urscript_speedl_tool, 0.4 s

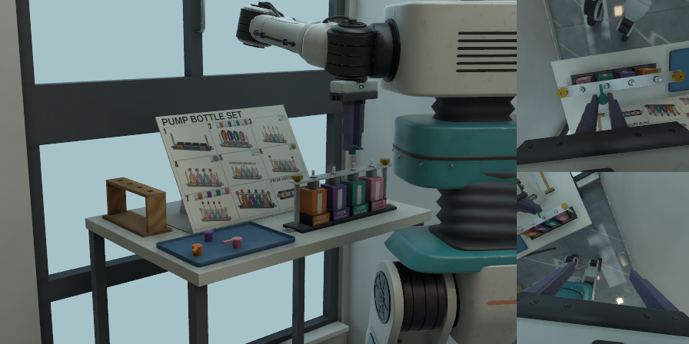R 575 45 1566, 0 100 0, 99 0 12, 128. L 241 284 1673, -1 100 0, -77 -1 -63, 22. Base. Camera 465, 0 21 98, 100 0 0

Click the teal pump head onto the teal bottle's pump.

speedl(in_tool([0.000, 0.000, 0.000, 0.00, 0.00, 0.00]), a=5) # right
rq_move(0) # right
speedl(in_tool([0.034, 0.024, 0.019, 0.00, 0.00, 0.00]), a=5) # left
rq_move(254) # left
set_base([0.000, 0.000, 0.000])
